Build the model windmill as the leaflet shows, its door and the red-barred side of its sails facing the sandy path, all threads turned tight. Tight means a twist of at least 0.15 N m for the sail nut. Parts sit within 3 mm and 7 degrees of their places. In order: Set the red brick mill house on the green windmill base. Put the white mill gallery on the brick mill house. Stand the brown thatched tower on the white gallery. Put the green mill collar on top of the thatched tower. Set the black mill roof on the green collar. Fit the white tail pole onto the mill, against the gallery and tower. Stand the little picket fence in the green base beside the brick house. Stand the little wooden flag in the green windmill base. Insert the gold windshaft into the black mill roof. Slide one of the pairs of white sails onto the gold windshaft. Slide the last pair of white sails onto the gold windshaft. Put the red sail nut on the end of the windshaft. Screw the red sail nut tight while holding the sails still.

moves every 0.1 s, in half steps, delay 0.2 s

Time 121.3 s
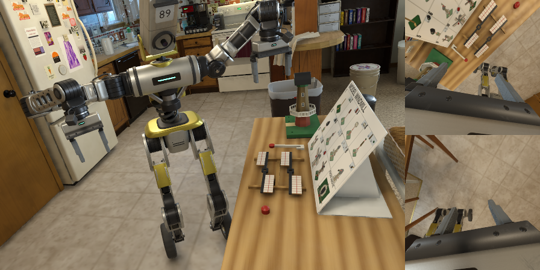C526 R394601453512598487410506457070e335566497 L547575497500600500403500478110e560526567

B444503453
B451502458
B459501465
L502502500 B468501473
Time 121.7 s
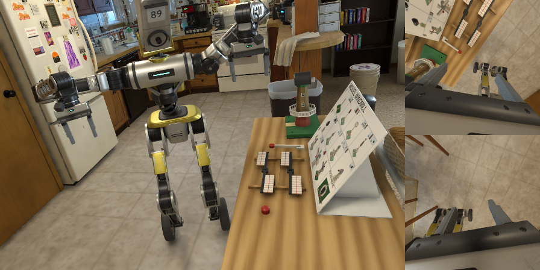C526 R373601487510598485404506471070e321566541 L530574508500600500400500493110e554526575

R502500498 B478501481
B489500490
R502502496 L502502498
hold
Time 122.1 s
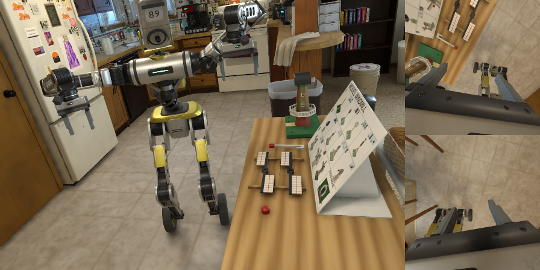C526 R364601505509598485402505479070e316566567 L523574515500600500400500500110e551526581

hold
hold
hold
hold
